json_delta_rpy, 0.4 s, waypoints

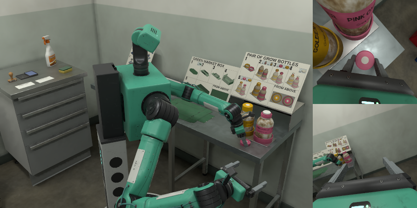R 273 -616 266, 94 32 -7, 31 -94 -12, 110. L 609 -111 17, 38 -17 -91, -40 -92 0, 57. Base. Camera -286 -1327 968, 27 86 -44, 95 -31 -2

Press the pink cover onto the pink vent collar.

{"right": {"position": {"x": 0.0, "y": -0.1, "z": -0.1}, "rotation": {"roll": -0.1, "pitch": -0.1, "yaw": 0.0}}, "left": {"position": {"x": 0.5, "y": 0.1, "z": 19.8}, "grip": 0.38}}
